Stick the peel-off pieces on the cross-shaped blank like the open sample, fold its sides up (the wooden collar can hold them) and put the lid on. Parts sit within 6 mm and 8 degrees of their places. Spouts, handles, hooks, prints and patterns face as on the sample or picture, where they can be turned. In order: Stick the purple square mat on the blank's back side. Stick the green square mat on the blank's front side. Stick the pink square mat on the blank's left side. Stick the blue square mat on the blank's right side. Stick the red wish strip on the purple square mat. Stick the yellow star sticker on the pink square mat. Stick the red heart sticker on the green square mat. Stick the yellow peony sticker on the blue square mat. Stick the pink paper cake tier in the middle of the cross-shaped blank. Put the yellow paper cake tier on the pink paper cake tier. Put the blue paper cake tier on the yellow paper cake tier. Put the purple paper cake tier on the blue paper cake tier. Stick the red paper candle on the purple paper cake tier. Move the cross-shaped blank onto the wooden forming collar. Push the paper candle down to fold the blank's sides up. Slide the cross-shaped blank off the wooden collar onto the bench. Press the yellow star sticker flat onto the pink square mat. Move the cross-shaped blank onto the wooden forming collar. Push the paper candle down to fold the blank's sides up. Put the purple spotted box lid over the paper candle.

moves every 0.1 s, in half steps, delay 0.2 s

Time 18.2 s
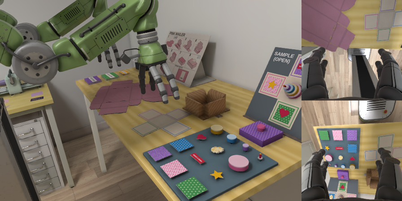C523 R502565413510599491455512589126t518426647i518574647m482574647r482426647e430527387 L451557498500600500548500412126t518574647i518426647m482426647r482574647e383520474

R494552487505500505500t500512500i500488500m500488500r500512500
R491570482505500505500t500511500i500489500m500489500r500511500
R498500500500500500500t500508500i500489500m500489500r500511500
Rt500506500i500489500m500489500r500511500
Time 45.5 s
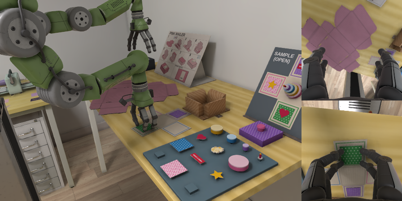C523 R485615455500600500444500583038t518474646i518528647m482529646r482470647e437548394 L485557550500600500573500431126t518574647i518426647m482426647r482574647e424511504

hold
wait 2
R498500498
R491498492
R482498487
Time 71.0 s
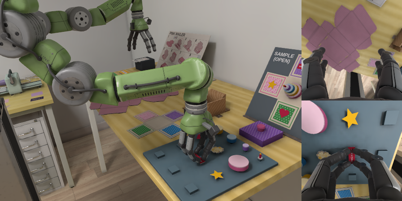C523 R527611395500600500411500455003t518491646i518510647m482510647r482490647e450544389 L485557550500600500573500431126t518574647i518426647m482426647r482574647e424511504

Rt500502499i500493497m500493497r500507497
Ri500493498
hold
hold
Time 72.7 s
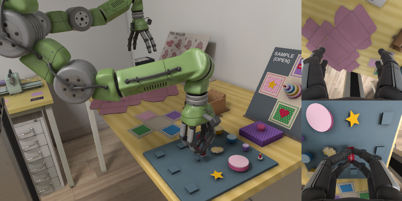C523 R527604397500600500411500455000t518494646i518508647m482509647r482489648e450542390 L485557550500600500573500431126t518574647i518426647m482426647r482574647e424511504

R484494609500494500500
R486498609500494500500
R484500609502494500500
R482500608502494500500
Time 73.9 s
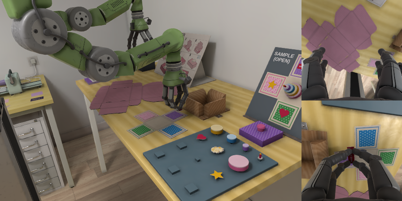C523 R518600465500600499418499443000t518494646i518508647m482509647r482489648e460537413 L485557550500600500573500431126t518574647i518426647m482426647r482574647e424511504

R496536524
R499528506
R501516496
hold
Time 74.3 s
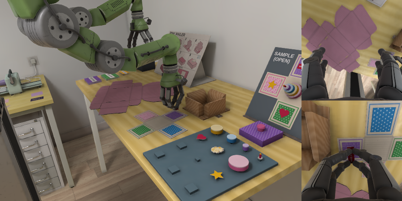C523 R516608478500600499419499441000t518494646i518508647m482509647r482489648e463536422 L485557550500600500573500431126t518574647i518426647m482426647r482574647e424511504

hold
hold
hold
R498500498
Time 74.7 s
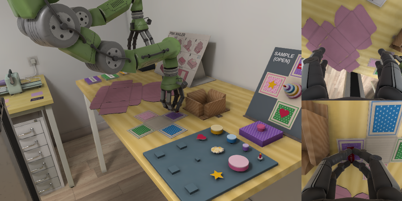C523 R516609477500600500419500441000t518494646i518508647m482509647r482489648e463536421 L485557550500600500573500431126t518574647i518426647m482426647r482574647e424511504

R498506498
R498516498
R500520498
R500520498
R500516498
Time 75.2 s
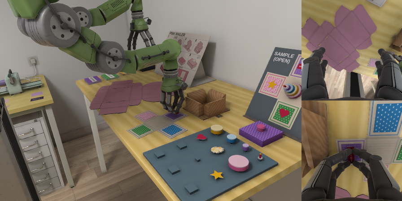C523 R516612477500600500419500441000t518494646i518508647m482509647r482489648e464536422 L485557550500600500573500431126t518574647i518426647m482426647r482574647e424511504

R498512498
Ri500496498m500495498r500507497
Rt500498500i500499499m500498498r500504498
R499502496t500494501i500504500m500503499r500499499
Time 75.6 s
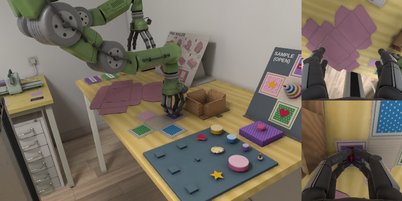C523 R516614477500600500419500441000t518494646i518508647m482510647r482489648e464536422 L484557550500600500573500431126t518574647i518426647m482426647r482574647e424511504

Rt500493501i500506500m500504500r500497499
Rt500492501m500505500
Rt500492501m500503500r500497500
Ri500501500r500499500
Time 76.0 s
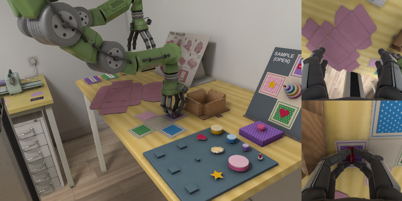C523 R516615477500600500419500441005t518491645i518512647m482512647r482488647e464536422 L485557550500600500573500431126t518574647i518426647m482426647r482574647e424511504

Rt500499500i500501500
Rt500502500
Rt500503499i500497499m500497499r500503499
Ri500496499m500496499r500504499
hold
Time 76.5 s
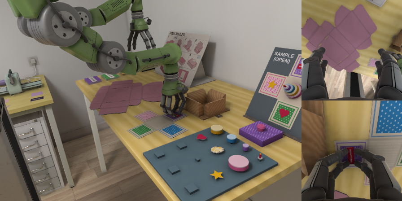C523 R516615477500600500419500441012t518485646i518513646m482514646r482486646e464536422 L485557550500600500573500431126t518574647i518426647m482426647r482574647e424511504

Rt500499501i500502501m500502501r500498501
Rt500498501i500505501m500505501r500495501
R498486498500502500500t500492501i500511501m500510501r500488501
R498470498t500489501i500511501m500511501r500485501
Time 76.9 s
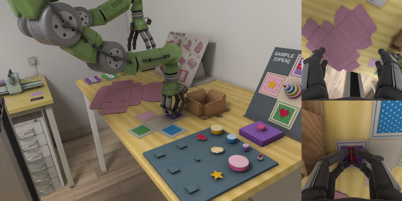C523 R516615477500600500419500441008t518487646i518511646m482512646r482488646e464536422 L485557550500600500573500431126t518574647i518426647m482426647r482574647e424511504

R502450486t500492500m500508500r500491500
R504434466500502500500t500497500i500504500r500497500
R508440439500504500500
R515458413500506500500
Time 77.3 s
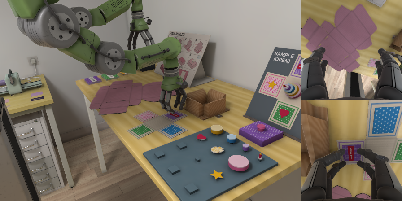C523 R517605474500600500418500442030t518477647i518522647m482523647r482476647e462536419 L485557550500600500573500431126t518574647i518426647m482426647r482574647e424511504

R517478397r500501500
R520490394500504502500
R520498392498506502500
R520500392498506500500
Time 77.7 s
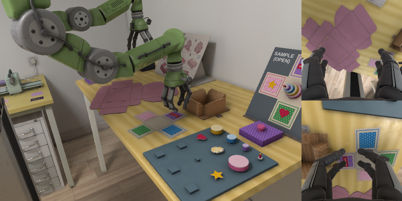C523 R520599455500600501417501445030t518477647i518523647m482523647r482477647e458539407 L484557550500600500573500431126t518574647i518426647m482426647r482574647e424511504

R518500393498504500500
R518500393498504500500
R518500393498504500500
R518500395500504500500
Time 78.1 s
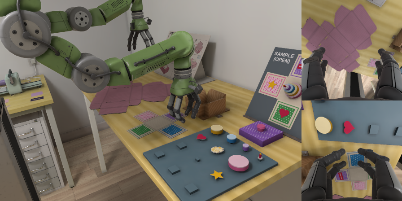C523 R525599432500600501415500448030t518477647i518523647m482523647r482477647e455541398 L485557550500600500573500431126t518574647i518426647m482426647r482574647e424511504

R520500396500504500500
R520500396498506500500
R520500396
R518498395498504500500
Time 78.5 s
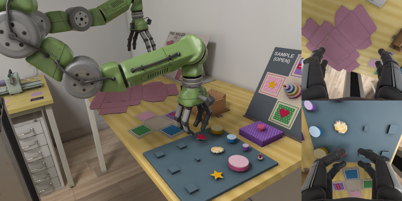C523 R529599410500600501413500451030t518477647i518523647m482523647r482477647e453541392 L485557550500600500573500431126t518574647i518426647m482426647r482574647e424511504

R517500397498504500500
R517502401498506500500
R514508415
R511514435
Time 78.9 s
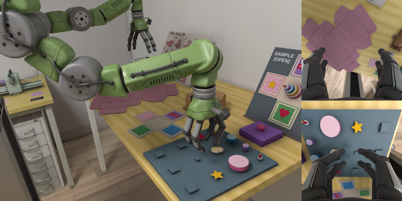C523 R533600388500600501411500454030t518477647i518523647m482523647r482477647e456541388 L485557550500600500573500431126t518574647i518426647m482426647r482574647e424511504

R507520461498502500500
R500520486
R498514498
R498506502
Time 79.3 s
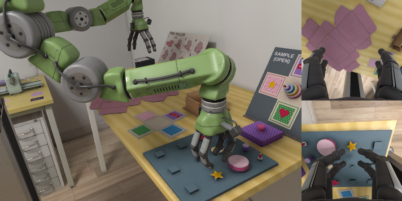C523 R535604378499600501411500455030t518477647i518523647m482523647r482477647e458541385 L485557550500600500573500431126t518574647i518426647m482426647r482574647e424511504

hold
hold
hold
R498510502
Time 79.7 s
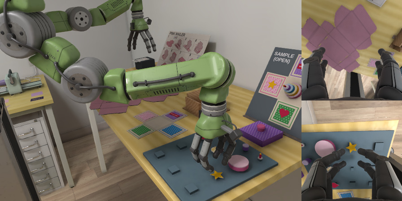C523 R535605379500600500411500455030t518477647i518523647m482523647r482477647e458541385 L485557550500600500573500431126t518574647i518426647m482426647r482574647e424511504

R497520504
R497522504
R498520502
R498514500
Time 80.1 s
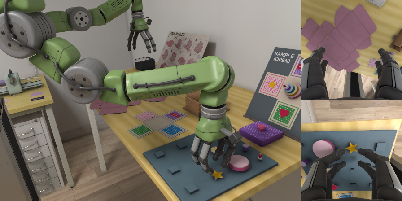C523 R535608379499600500411500455030t518477647i518523647m482523647r482477647e458542386 L485557550500600500573500431126t518574647i518426647m482426647r482574647e424511504

R498510500
hold
R498502500
hold
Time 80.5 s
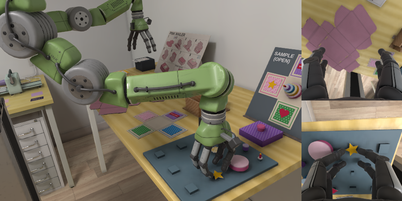C523 R535611379500600500411500455030t518477647i518523647m482523647r482477647e458542386 L485557550500600500573500431126t518574647i518426647m482426647r482574647e424511504

Rt500505500i500495500m500495500r500505500
hold
Rt500505500i500495500r500505500
Rt500500499i500500499m500495500r500505500
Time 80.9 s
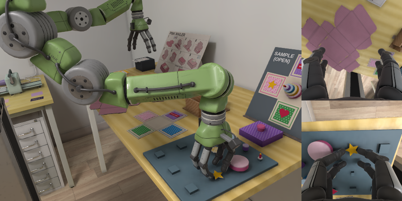C523 R535611379500600500411500455026t518479647i518521647m482521647r482479647e458542386 L485557550500600500573500431126t518574647i518426647m482426647r482574647e424511504

Rt500499500i500501500m500495500r500505500
Rt500504499i500494499m500496499r500504499
Rt500508498i500489497m500493497r500508497
Rt500508498m500494497
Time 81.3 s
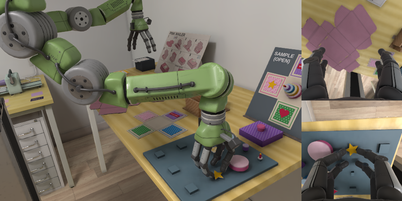C523 R535611379500600500411500455023t518481646i518520647m482515646r482485647e458542386 L485557550500600500573500431126t518574647i518426647m482426647r482574647e424511504

Ri500490497m500495498
Rt500506498
hold
hold
R498496500
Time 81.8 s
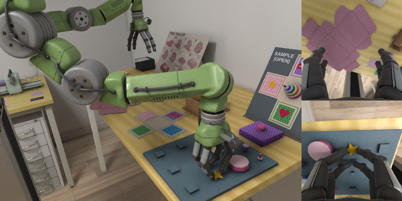C523 R535611379500600500411500455018t518484646i518518647m482509644r482491644e458542386 L485557550500600500573500431126t518574647i518426647m482426647r482574647e424511504

R498490500
R500476500
R497462504
R486452526500498500500t500503500i500496499m500498500r500502500
R471452554t500497503i500505503m500505503r500494503
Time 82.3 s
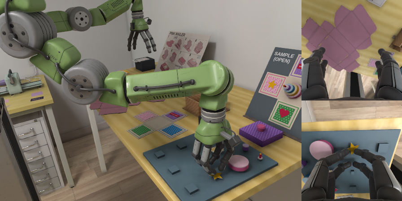C523 R535609379500600500411500455006t518488644i518511644m482509644r482492644e458542386 L485557550500600500573500431126t518574647i518426647m482426647r482574647e424511504

R458466578500496500500t500498501i500502501m500502501r500499501
R452484593500496500500t500496501i500506502m500505502r500494502
R451496599502496500500i500503501m500503501r500497501
R469498566502496500500t500498501
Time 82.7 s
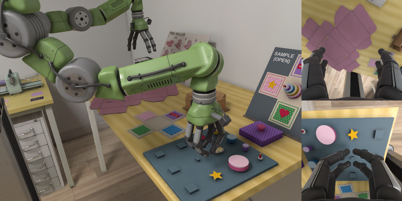C523 R530600389500600500411500454007t518488646i518511645m482511645r482489646e452541388 L485557550500600500573500431126t518574647i518426647m482426647r482574647e424511504

R488500524
hold
hold
hold
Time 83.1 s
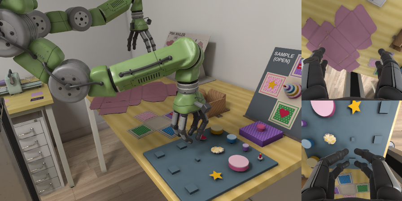C523 R523599404500600500412500452012t518486647i518514646m482514646r482486646e447542390 L485557550500600500573500431126t518574647i518426647m482426647r482574647e424511504

hold
R504498487t500497500i500504500m500504500r500496500
R511498469500502500500t500492500i500509500m500509500r500491500
R523498449t500492500r500491500
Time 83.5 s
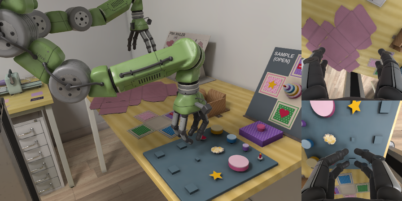C523 R523599403500600500412500452012t518485647i518514646m482514646r482486646e447542390 L485557550500600500573500431126t518574647i518426647m482426647r482574647e424511504

R529500434500504500500
R535502425
R533504422498504500500
R529510436
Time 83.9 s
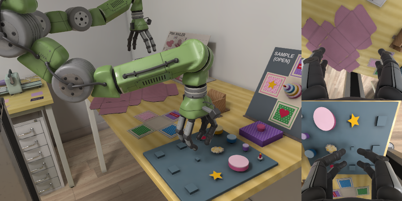C523 R528599394500600501412500453028t518478647i518522646m482522646r482478647e451542389 L485557550500600500573500431126t518574647i518426647m482426647r482574647e424511504

R520516455
R508520477
R501518494500502498500
R498510500
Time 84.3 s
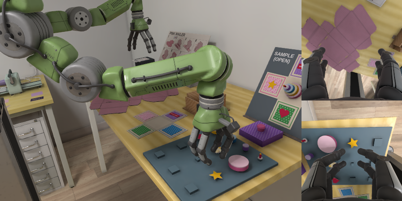C523 R535602379500600500411500455029t518477647i518523646m482523646r482477647e458541386 L485557550500600500573500431126t518574647i518426647m482426647r482574647e424511504

R498504500
R498500500
hold
hold
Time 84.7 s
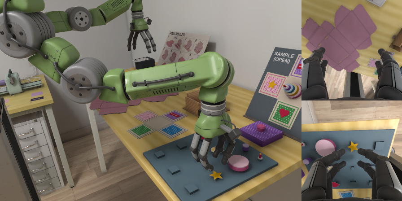C523 R535605379500600500410500456029t518477647i518523646m482523646r482477647e457541385 L485557550500600500573500431126t518574647i518426647m482426647r482574647e424511504

R494508497
R492518497
R494522497498502500500
R498520500
R498516500500500500500
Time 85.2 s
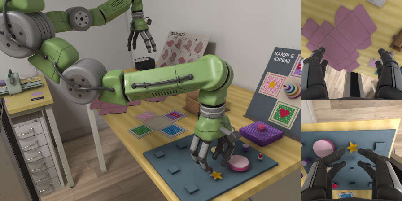C523 R534607379500600500410501456029t518477647i518523646m482523646r482477647e457542385 L485557550500600500573500431126t518574647i518426647m482426647r482574647e424511504

R498510500
R498504500
R498502500
hold
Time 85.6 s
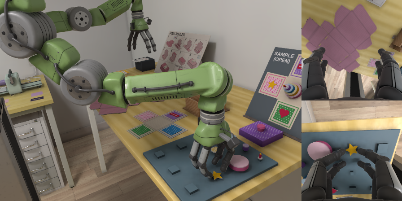C523 R534611379500600500410500456029t518477647i518523646m482523646r482477647e457543385 L485557550500600500573500431126t518574647i518426647m482426647r482574647e424511504

hold
Rt500503500i500498500m500498500r500503500
Rt500505500i500495500m500496500r500505500
Rt500505500
Rt500505500i500495500m500496500r500505500
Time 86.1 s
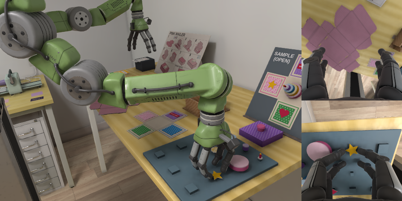C523 R534611379500600500410500456027t518479647i518522646m482522646r482478647e457543385 L485557550500600500573500431126t518574647i518426647m482426647r482574647e424511504

Rt500505500i500495500m500496500r500505500
Ri500501500m500496500
Rt500501500i500499500m500499500r500501500
Rt500504498i500493498m500496499r500505498
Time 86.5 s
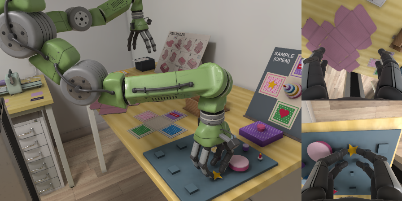C523 R534611379500600500410500456018t518484647i518518647m482518646r482483647e457543385 L485557550500600500573500431126t518574647i518426647m482426647r482574647e424511504

Rt500507497i500488496m500491497r500510496
Rt500508496i500487495m500490496
Rm500493497r500507497
hold
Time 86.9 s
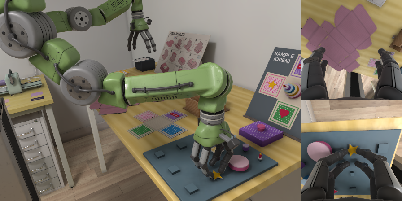C523 R534611379500600500410500456018t518484647i518518647m482511645r482491644e457543385 L485557550500600500573500431126t518574647i518426647m482426647r482574647e424511504

hold
R498496500
R498490500
R498476500
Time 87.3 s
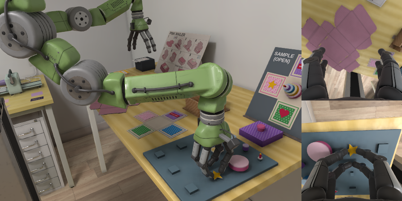C523 R534611379500600500410500456018t519484646i518518647m482508643r482494643e457543385 L485557550500600500573500431126t518574647i518426647m482426647r482574647e424511504

R495462503
R485452528500498500500
R473452554500496500500
R460466579500496502500
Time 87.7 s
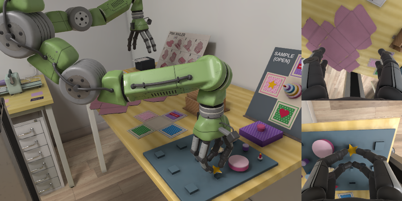C523 R533604381501600500410500456018t519484646i518518647m482508643r482494643e455542386 L485557550500600500573500431126t518574647i518426647m482426647r482574647e424511504

R454484594500496502500
R451494601500496500500
R451498601502496500500
R451500599502494500500
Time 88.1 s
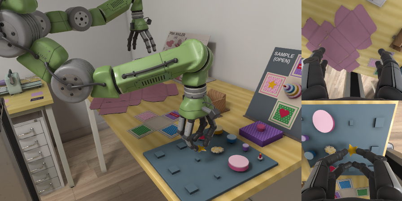C523 R525599397500600499412500453018t519484646i518518647m482508643r482494643e450542389 L485557550500600500573500431126t518574647i518426647m482426647r482574647e424511504

R451500599
R451500599502496500500
R451500599502496502500
R451500599502494502500
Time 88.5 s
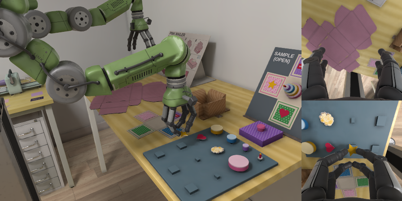C523 R514599421501600499413500450018t519484646i518518647m482508643r482494643e442543392 L485557550500600500573500431126t518574647i518426647m482426647r482574647e424511504

R451500601
R453500602502496500500
R453500600502496500500
R453500600502494500500
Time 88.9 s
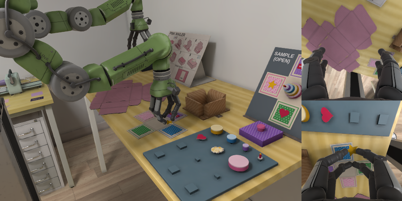C523 R504599443500600499415500447018t519484646i518518647m482508643r482494643e443544396 L485557550500600500573500431126t518574647i518426647m482426647r482574647e424511504

R451500599
R451500601504496501500
R451500599504496501500
R453504598502494500500
